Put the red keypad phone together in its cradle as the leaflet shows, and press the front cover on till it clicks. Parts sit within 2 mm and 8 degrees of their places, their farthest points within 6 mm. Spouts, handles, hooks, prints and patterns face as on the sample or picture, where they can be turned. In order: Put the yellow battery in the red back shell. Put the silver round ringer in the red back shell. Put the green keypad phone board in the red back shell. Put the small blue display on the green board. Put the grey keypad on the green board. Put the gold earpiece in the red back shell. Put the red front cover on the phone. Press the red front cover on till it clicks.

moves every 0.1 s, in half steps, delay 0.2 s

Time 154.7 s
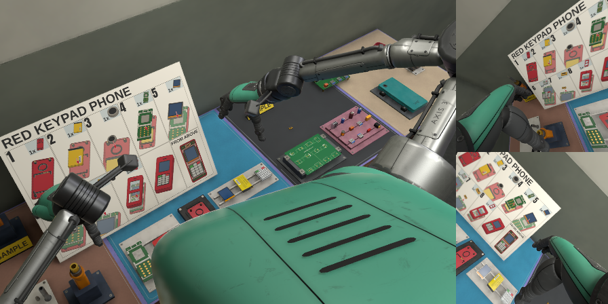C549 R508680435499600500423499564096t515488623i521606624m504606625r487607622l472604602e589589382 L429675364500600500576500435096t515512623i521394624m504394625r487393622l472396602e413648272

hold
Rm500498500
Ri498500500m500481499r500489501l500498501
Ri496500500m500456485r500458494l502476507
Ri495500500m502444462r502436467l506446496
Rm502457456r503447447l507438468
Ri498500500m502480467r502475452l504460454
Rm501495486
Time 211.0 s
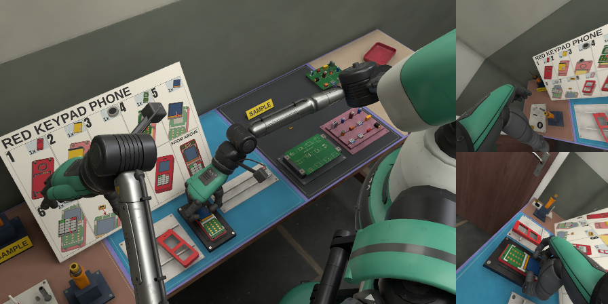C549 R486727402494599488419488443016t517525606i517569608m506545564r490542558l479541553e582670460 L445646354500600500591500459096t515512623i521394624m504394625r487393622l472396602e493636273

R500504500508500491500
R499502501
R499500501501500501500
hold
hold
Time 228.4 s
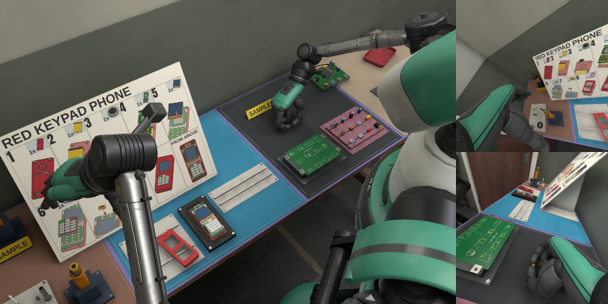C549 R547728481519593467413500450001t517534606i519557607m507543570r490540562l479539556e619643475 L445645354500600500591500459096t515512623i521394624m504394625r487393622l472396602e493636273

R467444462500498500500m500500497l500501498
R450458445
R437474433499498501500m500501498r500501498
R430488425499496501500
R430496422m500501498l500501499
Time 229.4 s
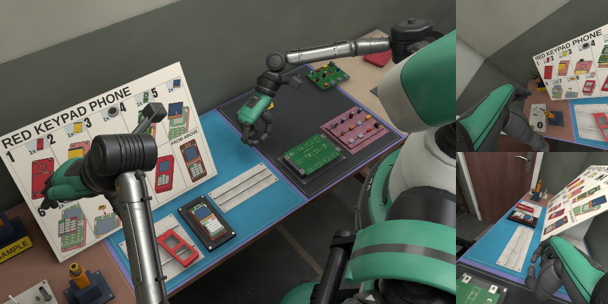C549 R518716448520593468415500447001t517534606i519557607m507545564r490542557l479541552e607650474 L445645354500600500591500459096t515512623i521394624m504394625r487393622l472396602e493636273

R432498420499498501500
R433500422500498500500
R432500423501498501500
R432500423
R432502423500498500500e426518469
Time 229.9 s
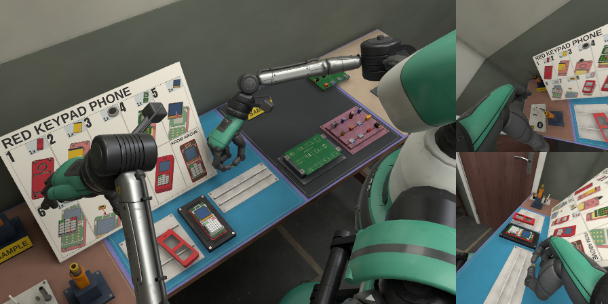C549 R499716427521593469417500445001t517534606i519557607m507545564r490542557l479541552e590660469 L445645354500600500591500459096t515512623i521394624m504394625r487393622l472396602e493636273

R433510425e426516463
R438520431500498503500e432518459
R456534450500498503500
R477540472500498503500
R494534489
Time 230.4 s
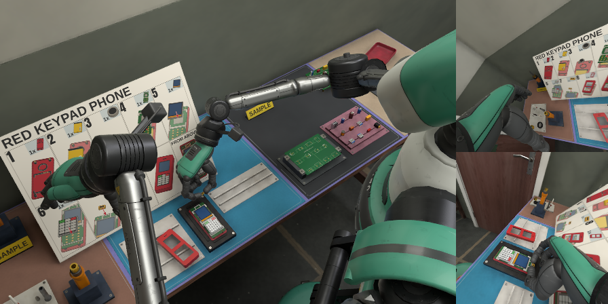C549 R483720408521593469418500443001t517534606i519557607m507545564r490542557l479541552e571665459 L445646354500600500591500459096t515512623i521394624m504394625r487393622l472396602e493636273

R499522499
R500510500500498500500
hold
hold
hold
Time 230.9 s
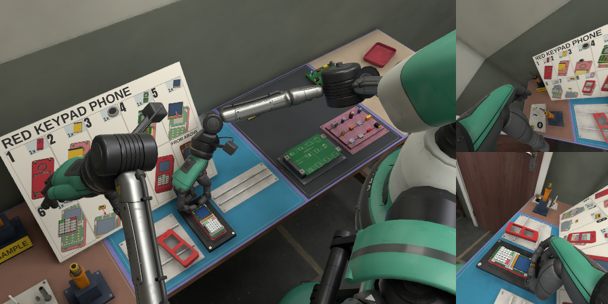C549 R482726407522593469419499442001t517534606i519557607m507545564r490542557l479541552e569667456 L445645354500600500591500459096t515512623i521394624m504394625r487393622l472396602e493636273

hold
hold
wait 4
R501500501500502500500
R503500500
hold
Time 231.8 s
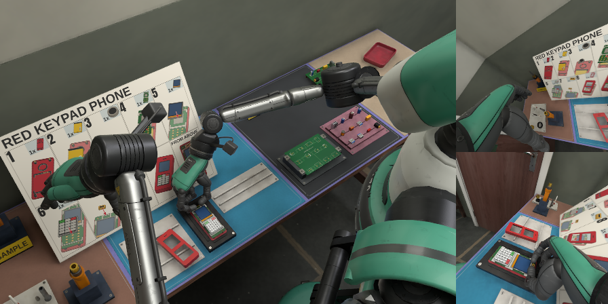C549 R482726407521593469418499442001t517534606i519557607m507545564r490542557l479541552e570667456 L445646354500600500591500459096t515512623i521394624m504394625r487393622l472396602e493636273

R501502499
R500504500
R500506500
R500504500
R500504500
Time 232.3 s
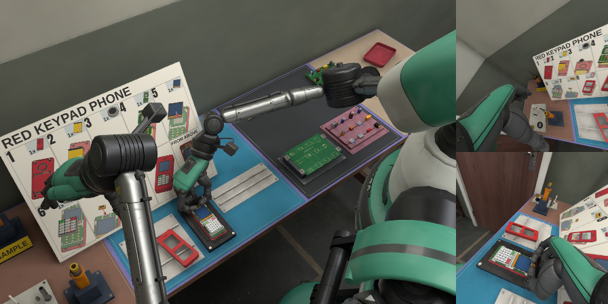C549 R482726407521593469418499442001t517534606i519557607m507545564r490542557l479541552e570667456 L445646354500600500591500459096t515512623i521394624m504394625r487393622l472396602e493636273

R500504500
R500500500
hold
hold
hold
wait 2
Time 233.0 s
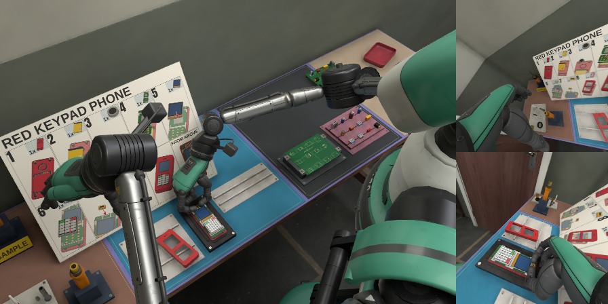C549 R482727407521593469418499442001t517534606i519557607m507545564r490542557l479541552e570668456 L445645354500600500591500459096t515512623i521394624m504394625r487393622l472396602e493636273

R501498499
hold
hold
hold
R499500499
hold
R500500500
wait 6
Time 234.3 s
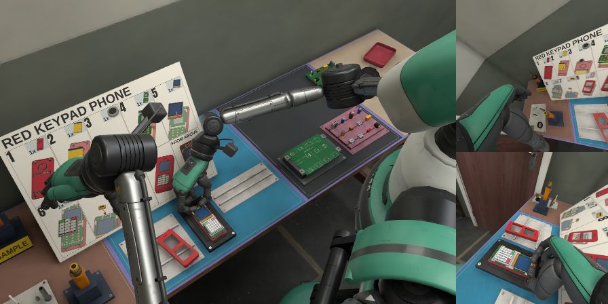C549 R482727407521593469418499442001t517534606i519557607m507545564r490542557l479541552e570668455 L445645354500600500591500459096t515512623i521394624m504394625r487393622l472396602e493636273

hold
Rt500502499i500498499
Rt499500500i500499500
Rt500499500i500501500
Rt500498500i500502500
Rt501497501i500503500
Rt500498500
R501500501t500499500
R506500502
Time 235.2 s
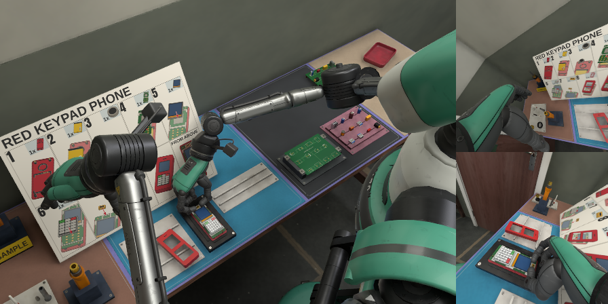C549 R482727407521593469418499442004t517532606i519559607m507545564r490542557l479541552e570668456 L445645354500600500591500459096t515512623i521394624m504394625r487393622l472396602e493636273

R507498504
R506498502t500501500
R503500503m500500501
R503500503
R501500501i499500500
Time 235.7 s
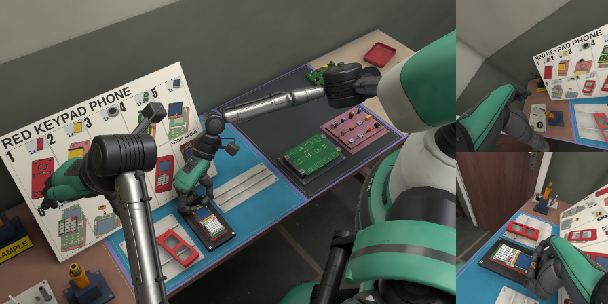C549 R483727407521593469418499442005t517532606i518560608m507545564r490542557l479541552e571668456 L445645354500600500591500459096t515512623i521394624m504394625r487393622l472396602e493636273

R497500497
R494500495
Ri500500499
hold
hold
